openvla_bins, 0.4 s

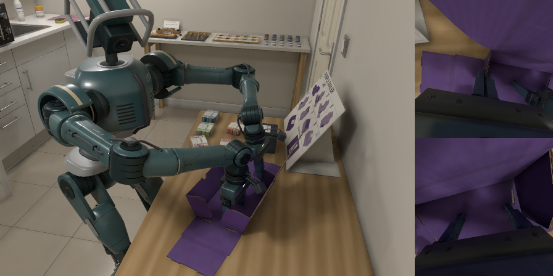R 82 223 1000, -1 87 50, -50 43 -75, 90. L 176 119 1083, 20 91 37, -51 41 -75, 3. Base. Camera 706, 1 -87 -50

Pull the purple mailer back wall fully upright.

128 128 128 127 127 128 209 123 149 144 129 128 128 1 128 128 128
